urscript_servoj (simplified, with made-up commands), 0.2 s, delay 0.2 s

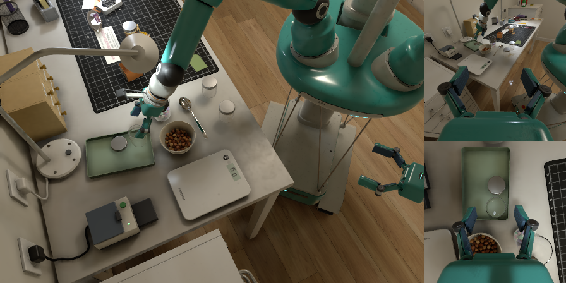R joints 35 37 91 -74 24 -102, 527 -583 851, 32 -43 -85, -80 -60 0, 72. L joints 7 48 85 54 84 43, 513 44 1017, -21 -96 -18, -97 23 -10, 96. Torso joints 532. Camera 961 -189 1720, -46 -16 -87, -35 94 1
right: servoj([0.6025, 0.6484, 1.5878, -1.2964, 0.4170, -1.7723])
right: rq_move(64)
left: servoj([0.1248, 0.8345, 1.4775, 0.9474, 1.4699, 0.7500])
left: rq_move(0)
set_torso([0.532])

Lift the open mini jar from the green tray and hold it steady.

right: servoj([0.6296, 0.7798, 1.5038, -1.4203, 0.4108, -1.6062])
